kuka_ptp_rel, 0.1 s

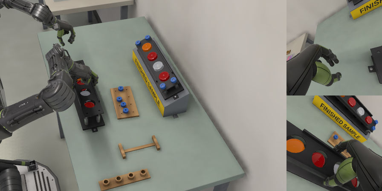R joints 123 18 -103 111 81 -78 95, 444 0 95, 0 0 -100, 100 -2 0, 81, tips 14 0 125, 24 95 126, 6 96 125, -10 43 56, -22 42 51. L joints 145 61 -123 123 84 -83 77, 431 283 135, 0 0 -100, -94 -34 0, 24, tips 15 -27 124, 24 -67 125, 6 -67 125, -10 -40 66, -21 -39 59. Torso joints 301. Base. Camera 211 -1257 1261, 28 66 -70, 94 -35 5

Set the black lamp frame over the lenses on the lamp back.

R: PTP_REL {A1 -0.07, A2 -0.12, A3 -0.03, A4 -0.05, A5 -0.07, A6 0.02, A7 0.08}
R: GRIP(66.1)
R: SET_thumb({thumb_x 1.4, thumb_y -0.4, thumb_z -0.1})
L: GRIP(24.6)
